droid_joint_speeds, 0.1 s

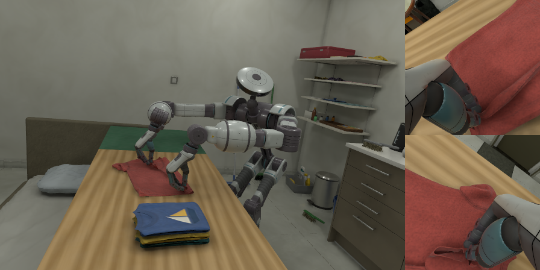R joints 122 39 -84 89 68 -92 84, 855 -181 38, -25 18 -95, 78 -55 -31, 0, tips 20 49 154, 30 63 155, 5 61 154. L joints 126 32 -90 69 87 -72 12, 924 153 35, -28 14 -95, -85 43 32, 0, tips 22 -47 153, 31 -63 155, 6 -60 153. Torso joints 276. Base. Camera 1770 971 551, -74 -64 -22, -67 74 11

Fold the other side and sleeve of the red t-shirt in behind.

[0.05, 0.03, -0.11, 0.10, -0.17, 0.09, -0.03, 0.78, -0.007, -0.122, 0.016, -0.008, 0.092, 0.013, 0.009, 0.076, 0.009, -0.02, 0.08, 0.02, 0.17, -0.15, 0.21, 0.11, 0.79, -0.001, 0.115, 0.017, -0.002, -0.076, 0.011, -0.007, -0.051, 0.004, 0.001, 0.000, 0.000, 0.00]
